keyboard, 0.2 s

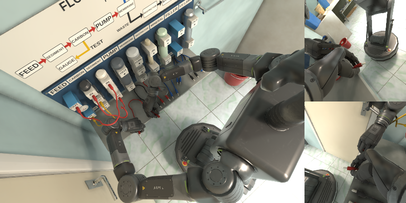R -83 934 286, 31 89 -33, -73 0 -68, 7, tips 15 33 124, 24 54 126, 6 56 125, -10 43 56, -22 42 51. L -191 965 199, 0 100 0, -95 0 -31, 9, tips 15 -35 125, 24 -59 126, 7 -60 126, -10 -40 65, -21 -39 59. Base. Camera 972, -10 92 37, 99 11 0

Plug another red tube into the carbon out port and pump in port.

R> x7 L> r2 x9 thumb 0 -2 -1 index 0 2 0 middle 0 1 -1 ring 0 0 -2 little 0 0 -1
